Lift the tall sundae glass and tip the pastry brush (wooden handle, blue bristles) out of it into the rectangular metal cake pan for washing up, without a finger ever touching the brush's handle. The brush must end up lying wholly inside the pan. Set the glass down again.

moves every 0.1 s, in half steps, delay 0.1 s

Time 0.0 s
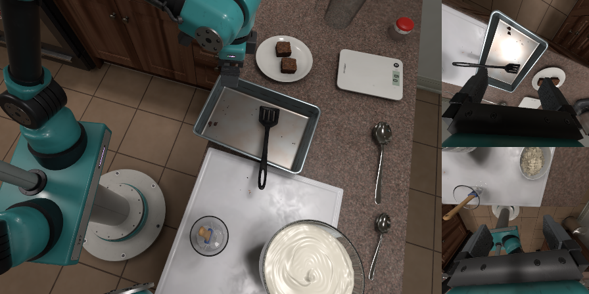C569 R482624216500600500490500401094 L506639354500600500511500599094

hold
L497502493496496502500
L493506483491490506500
L489510470486484510500
L484514460482478515500
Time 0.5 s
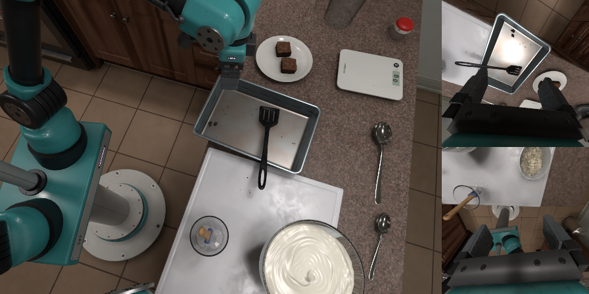C569 R482624216500600500490500401094 L505640350497600494503507600094

L482518453480476515500
L483518451480476515500
L483518451479474517500
L481520450479474517500
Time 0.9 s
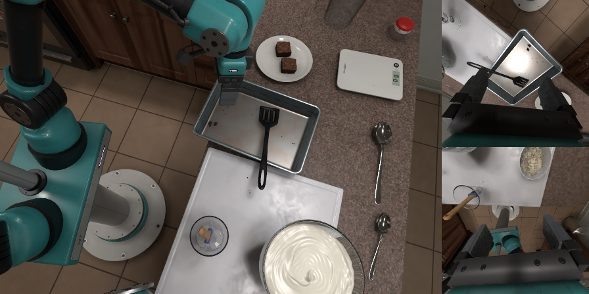C569 R482624216500600500490500401094 L501643341489597479486519597094

L480520452477476516500
L479520449477474516500
L481522450479474517500
L482522449480474515500
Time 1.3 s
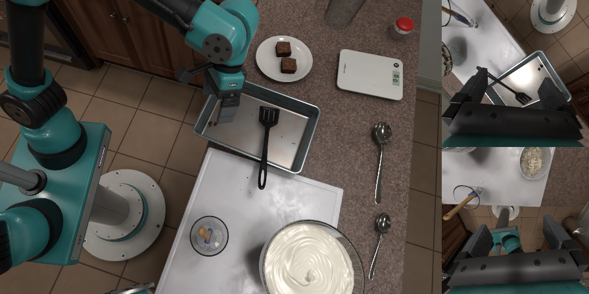C569 R482624216500600500490500401094 L497649328483589458462533586094

L481522450480476515500
L481522450477476516500
L482526449477474516500
L482524449479474517500
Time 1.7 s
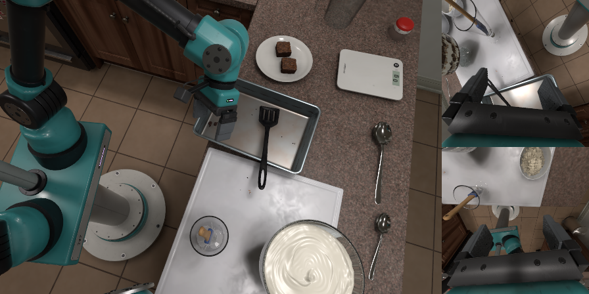C569 R482624216500600500490500401094 L493653318482580443445540573094

L483524451480476515500
L484526453478474514500
L484524453477474516500
L485524455479474517500
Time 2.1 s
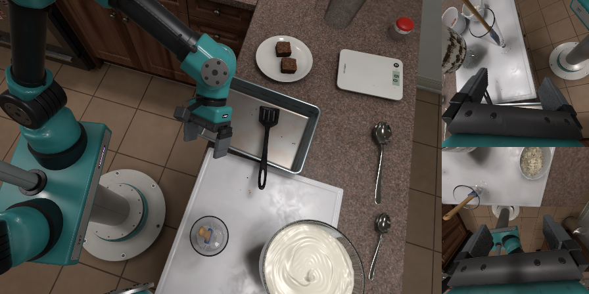C569 R482624216500600500490500401094 L489659306487566426425542551094

L487524456479474517500
L487524456478474514500
L488526458478474514500
L489524460477476516500
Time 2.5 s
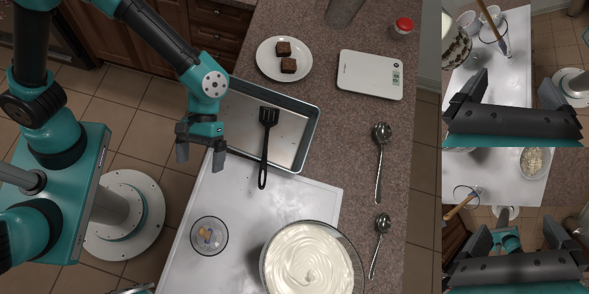C569 R482624216500600500490500401094 L486664297494554416414540532094

L492524463479476517500
L491522464480474515500
L492524465478474514500
L495522469478474514500
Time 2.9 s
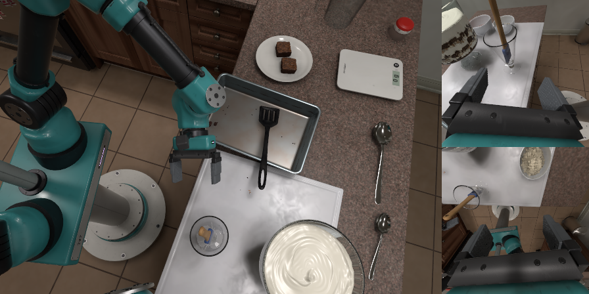C569 R482624216500600500490500401094 L484669289506540408406532508094

L496522471479474517500
L497520473477476516500
L499520477478476514500
L499520480478474514500
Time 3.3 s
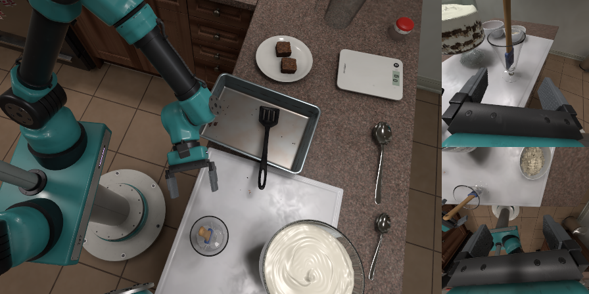C569 R482624216500600500490500401094 L484673282520526405403520485094

L501516481480476515500
L503514485480476515500
L504512491481478513500
L503512495486484510500
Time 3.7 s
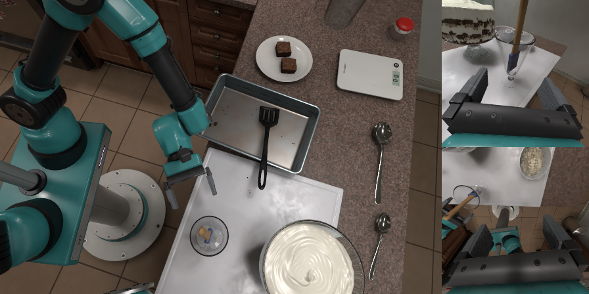C569 R482624216500600500490500401094 L484677278535515408406505465094

L502506497491490506500
hold
hold
L500502497
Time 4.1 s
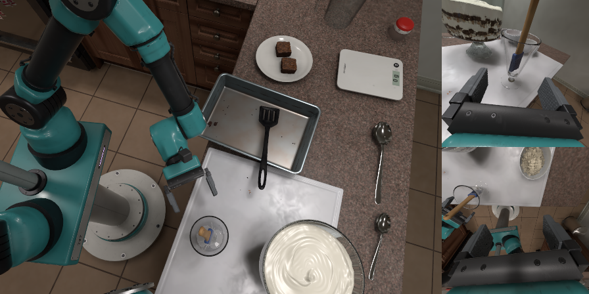C569 R482624216500600500490500401094 L485678278541511409409500459094

L506506485
L513510468498500499500
L522514452
L526518442
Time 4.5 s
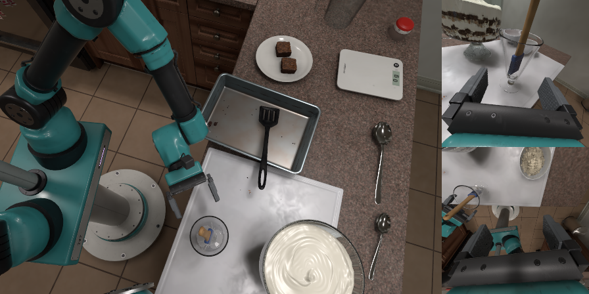C569 R482624216500600500490500401094 L488680271541510409409500459094

L525518440
L523516446498500499500
L522514452
L519512459
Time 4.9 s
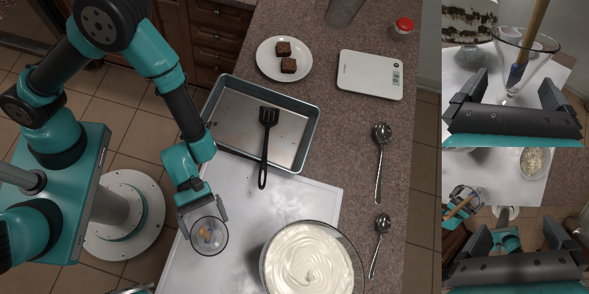C569 R482624216500600500490500401094 L492684260541509409409500459094

L512508469
L509506480
L504502491
hold
